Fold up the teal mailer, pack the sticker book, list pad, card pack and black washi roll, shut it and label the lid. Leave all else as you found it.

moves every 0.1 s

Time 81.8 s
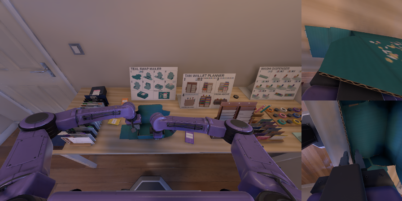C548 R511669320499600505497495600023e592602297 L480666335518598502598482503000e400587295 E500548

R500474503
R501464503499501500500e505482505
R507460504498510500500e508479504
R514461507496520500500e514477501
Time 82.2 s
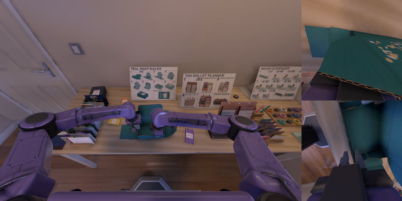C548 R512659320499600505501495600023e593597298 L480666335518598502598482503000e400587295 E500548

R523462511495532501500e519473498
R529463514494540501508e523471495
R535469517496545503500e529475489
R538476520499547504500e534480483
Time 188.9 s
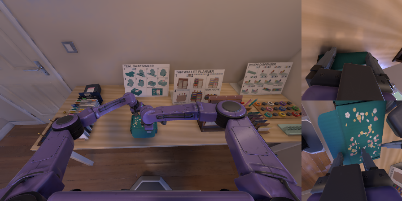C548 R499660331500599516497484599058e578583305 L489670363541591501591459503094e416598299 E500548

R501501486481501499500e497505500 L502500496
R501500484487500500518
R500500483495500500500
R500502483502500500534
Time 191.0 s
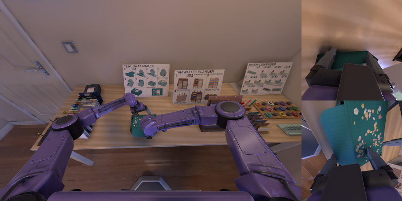C548 R499663329499593536498464593094e578584305 L489670363541591501591459502094e415598299 E500548

R500497508509500501500
R500493510507500500500e500500500
R500489513504500500500
R499485515502500500500
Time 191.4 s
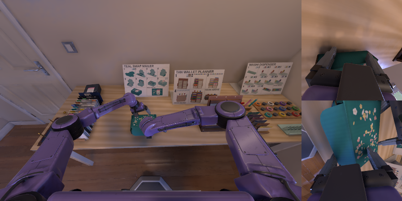C548 R499661331499591542497458591094e578583305 L489670363541591501591459502094e415598299 E500548

R499484518500501500500
R499484520499501500500
R499484520
R499486518499500500500
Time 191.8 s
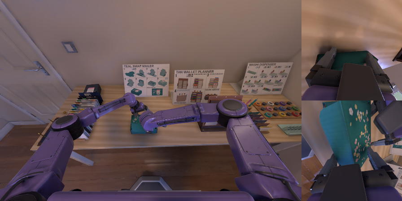C548 R499657336499591541498459591094e578581305 L489670363541591501591459502094e415598299 E500548

R500489513
R500493508
hold
hold
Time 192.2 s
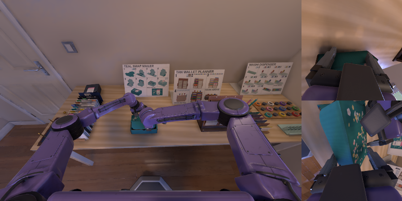C548 R499655339499592540497460592094e578579305 L489670363541591501591459502094e415598299 E500548

hold
hold
R500492495502501501500e505500499
R501484488503501501500
R501475482505501501500
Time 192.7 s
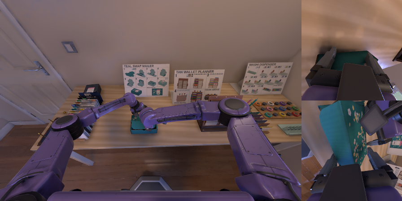C548 R499653337499591541498459591094e579579305 L489670362541591501591459502094e415598299 E500548

R501469478506501501500
R501465476507501500500
R501462476506501500500e503476499
R501461485e504477498
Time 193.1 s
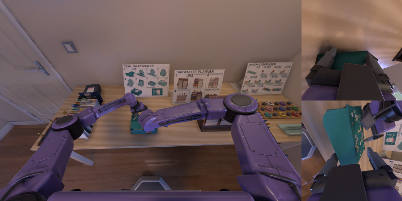C548 R499643331499588547499453588094e580572305 L489670362541591501591459502094e415598299 E500548

R500463497502500500500e504482498
R500474513
R499489524
R499508526
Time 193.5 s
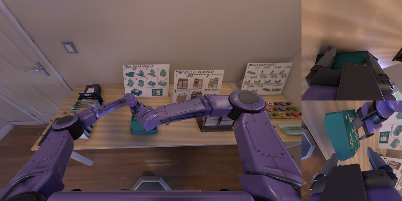C548 R499635332499587549499451587094e582569304 L489671362541591501591459502094e416599299 E500548

R499523522e496518502
R500530511
R500531503501500500486
R501529498
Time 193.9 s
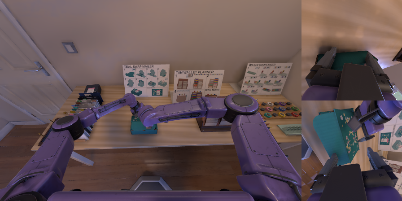C548 R499642337499588548499452588092e581574305 L489672362541591501591459502094e416599299 E500548

R501527497501500500472
R501524499
R501521501500500500486e499514500
R501518503
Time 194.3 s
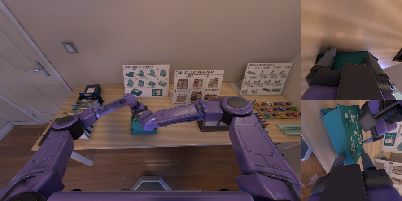C548 R499650336498587549499451587051e580577305 L489671363541591502591459503094e416599299 E500548

R500516504501500500491
R500514502
R501513499
R501514496500501500500
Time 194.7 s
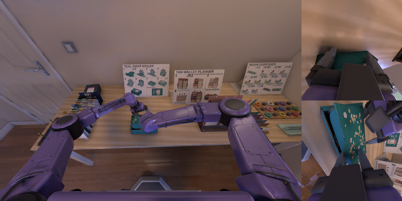C548 R499653336498587549498451587042e579579305 L489670363541591502591459503094e415598299 E500548

R501514495498501500500
R501514492492500499500
R501513489486500499516e501508499
R501511490484500499500e501507499
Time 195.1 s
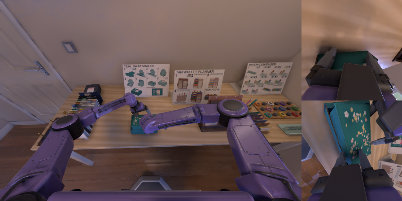C548 R499657334499590543498457590042e579581305 L489670363541591501591459503094e416598299 E500548

R500509491484500500500
R500505495489500500500
hold
hold
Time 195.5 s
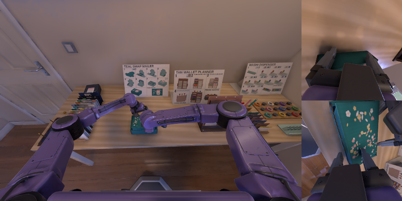C548 R499660332499595531498469595059e579583305 L489671362541591501591459502094e416599299 E500548

hold
hold
R500501499
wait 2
R500505498498499500500
R501509497
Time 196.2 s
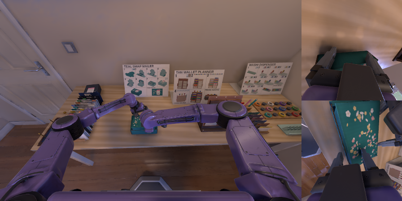C548 R499660332499595530498470595059e579583305 L489671362541591501591459502094e416599299 E500548

R501512497497499500500
R501512498497499500500
R500512498497500500500
R500511499 L500499501
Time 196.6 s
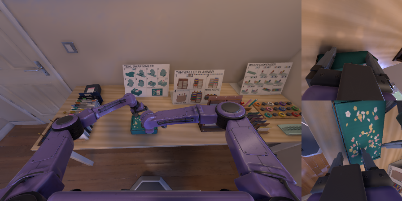C548 R499663331499596527497473596059e579585305 L489671362541591501591459502094e416599299 E500548

L500496504
L500490507
R500497500 L500477507
R500489500 L500463505e495485504
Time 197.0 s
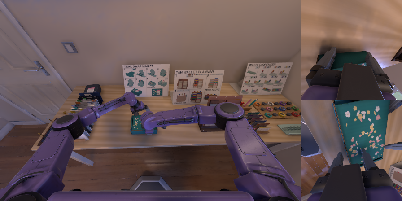C548 R499665331499596527497473596059e578585305 L489669364541591501591459502094e416597299 E500548

R500475498 L500449503e491478504
R500463497 L498441501500502501500e489476502
R500452497e508476500 L489446495502508502500
R503450498500501500500 L477457488503516505466
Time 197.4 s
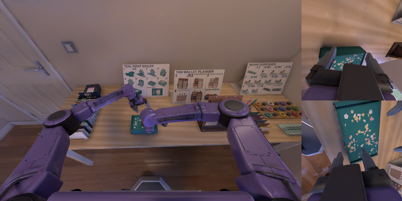C548 R499656330499596526498474596058e580580305 L488652364540592501592460500094e413590300 E500548

R514461497497508501500 L461465480505526507500
R529477495494516501500 L449469474506534509500e465482485
R546490492490527503500 L438473468508540511500e458486478
R559496489487534504500 L431477463508544512500e455489472
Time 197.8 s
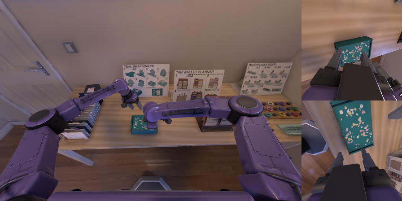C548 R506646329500597522510478597058e586574303 L476642358532595496590468471060e403585296 E500548

R562498488486536504500 L426480461509546513500
R559499488487535504500e545495477 L424482460509546513500
R550500489489530503500e539497478 L426484461508545513500
R541500491490525502500e532500480 L429485463507543512500
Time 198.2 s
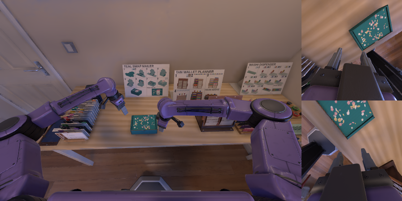C548 R523646326501600509545492589058e600572297 L453636347517598495570484430060e389581286 E500548

R532500494492520502500 L437487468506538511500
R525500495494515501500 L446489472506533509500
R517500497496510501500 L457491478505527508500
L465493482504522507500
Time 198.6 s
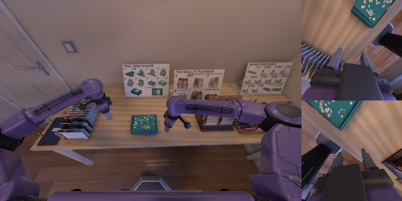C548 R532645324500600502560499580058e607571292 L436632338506600498541496409060e379579274 E500548

L472494486502517505500
L478496489502513504500
R500500500 L485497493
L492498496501505502500
